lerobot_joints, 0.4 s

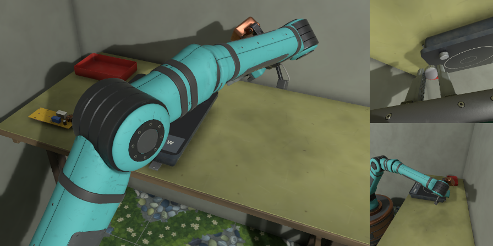R joints -2 32 65 44 95 -106, 920 178 129, -21 68 -70, -96 -29 0, 23. Base. Camera 175 -365 639, 57 56 -59, 71 -70 1
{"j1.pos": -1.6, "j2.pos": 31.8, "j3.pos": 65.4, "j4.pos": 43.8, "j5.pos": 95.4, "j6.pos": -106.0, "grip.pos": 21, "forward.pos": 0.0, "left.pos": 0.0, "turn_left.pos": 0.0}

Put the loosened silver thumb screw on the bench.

{"j1.pos": 2.0, "j2.pos": 32.5, "j3.pos": 75.4, "j4.pos": 57.4, "j5.pos": 78.2, "j6.pos": -104.4, "grip.pos": 0, "forward.pos": 0.2, "left.pos": 0.1, "turn_left.pos": 0.0}
